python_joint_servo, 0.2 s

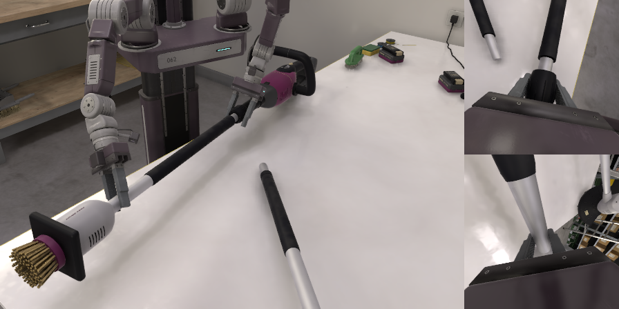R joints 35 70 73 115 21 -75, 629 -488 1006, 74 -13 -66, 65 42 64, 33. L joints 0 60 141 131 45 -15, 320 43 951, 19 -54 -82, -87 -49 12, 56. Torso joints 832. Camera 1490 -708 1704, -71 45 -54, 53 85 1
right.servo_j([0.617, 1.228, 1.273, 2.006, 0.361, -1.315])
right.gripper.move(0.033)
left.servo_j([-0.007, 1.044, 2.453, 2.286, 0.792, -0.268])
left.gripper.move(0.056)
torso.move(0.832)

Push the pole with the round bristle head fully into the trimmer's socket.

right.servo_j([0.604, 1.178, 1.401, 2.155, 0.402, -1.471])
right.gripper.move(0.000)
left.servo_j([0.015, 1.050, 2.463, 2.284, 0.797, -0.290])
left.gripper.move(0.046)
